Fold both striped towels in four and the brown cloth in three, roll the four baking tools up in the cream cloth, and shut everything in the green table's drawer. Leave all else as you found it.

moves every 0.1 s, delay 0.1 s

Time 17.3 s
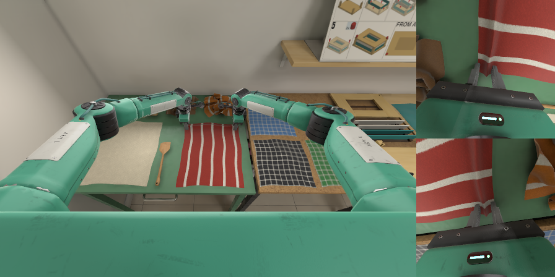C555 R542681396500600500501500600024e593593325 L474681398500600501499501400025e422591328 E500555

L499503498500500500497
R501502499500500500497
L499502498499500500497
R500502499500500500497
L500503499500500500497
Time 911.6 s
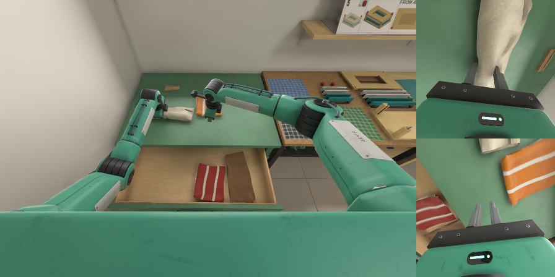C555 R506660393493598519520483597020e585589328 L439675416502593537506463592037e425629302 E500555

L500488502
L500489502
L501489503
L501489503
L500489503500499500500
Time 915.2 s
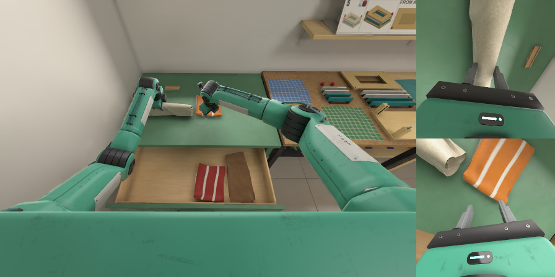C555 R506664408500593536576477561060e576594328 L439664422502593537505463593037e427623308 E500555

R500503510504515507500
R500502509504515507500
R499502509504515507500
R500502509504515507500
R500502509504515507500
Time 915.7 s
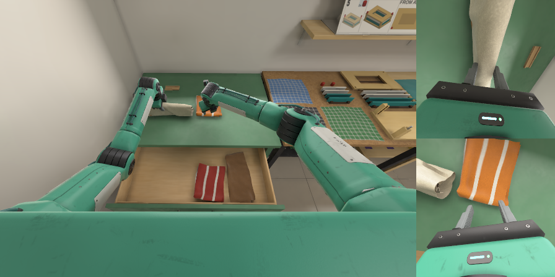C555 R506666415499591542593486533060e572597327 L439664422502593537505463593037e427623308 E500555

R500502508504515507500
R500502507504515507500
R500502506504513506500
R500501506503511505500
R500501503502508504500
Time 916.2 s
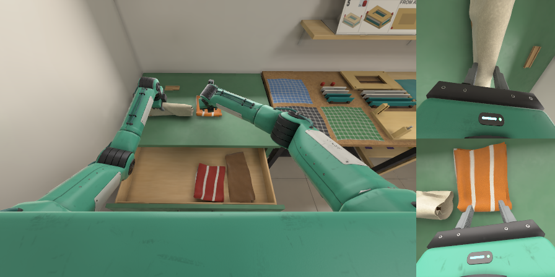C555 R505668419500588548600495508060e569600326 L439664422502593537505463593037e427623308 E500555

R500500501502506503500
R500500500
R500498500501501501500
R501498499
R502498498500500500500
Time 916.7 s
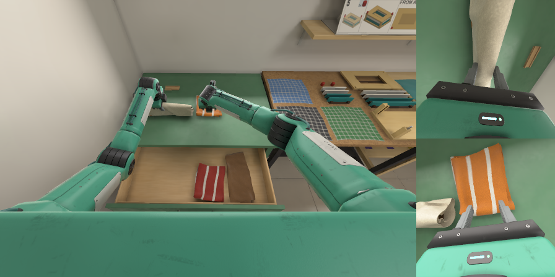C555 R505668421501587550600500499060e567601325 L439664422502593537505463593037e427623308 E500555

R501499498
hold
L500497498
L500496498
L501495497
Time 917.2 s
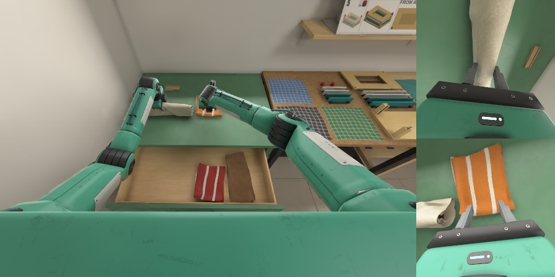C555 R505669420501587550600500499060e567601325 L439664422502593537505463593037e426623308 E500555

L501494496
L501494496500501500500
L500493496
L500493495
L501493495
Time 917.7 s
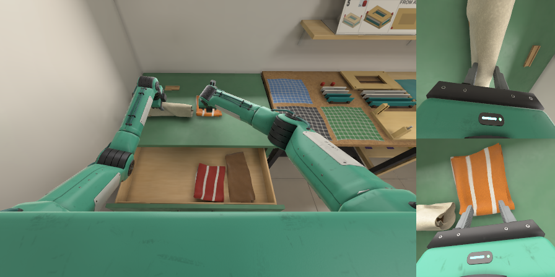C555 R505669420501587550600500499060e567601325 L439662421502593537506463593037e426624308 E500555

L501493495
L501493496
L500493496
L500494497
L500495497
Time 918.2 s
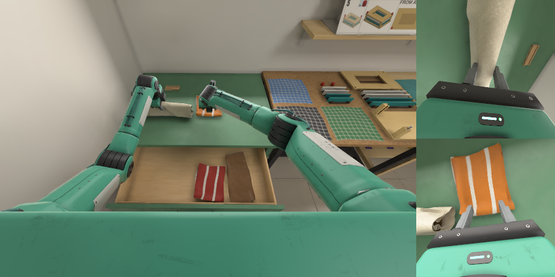C555 R505669420501587550600500499060e567601325 L439660419502593537506463593037e425625307 E500555

L501495497
hold
hold
hold
hold
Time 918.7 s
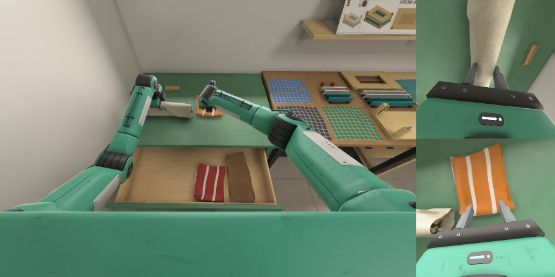C555 R505669420501587550600500499060e567601325 L439659418502593537506463593037e425625306 E500555

hold
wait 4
L501497497
L501496495e496499500
L500495492501500500500
L500494490
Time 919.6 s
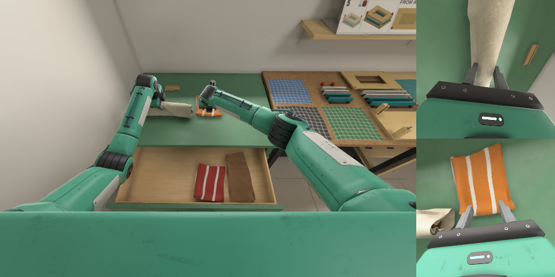C555 R505669420501587550600500499060e567601325 L439658418502593537506463593037e424625306 E500555

L501493488
L501493487
L501494486
L501496485500499499500
L501496485
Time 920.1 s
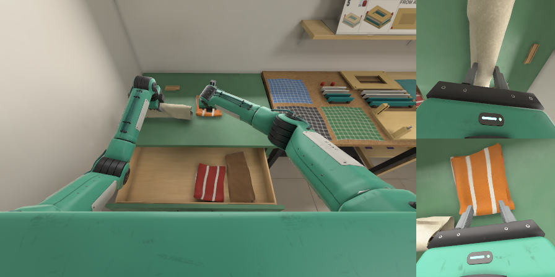C555 R505668420501587550600500499060e567601325 L439656412502593538506462592037e422629302 E500555

L501497485
L501497485
L501498485
L502498486
L502497485
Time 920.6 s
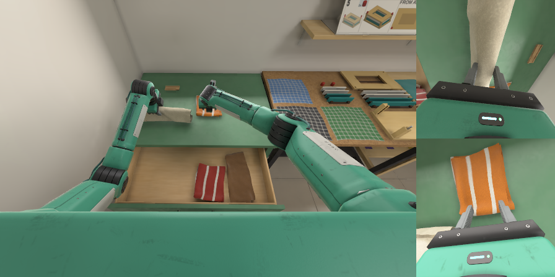C555 R505668421501587550600500499060e567601325 L439656405503593538505462592037e420633296 E500555

L502497485500499500500
L501497485
L501498485
L501498485
L502498485
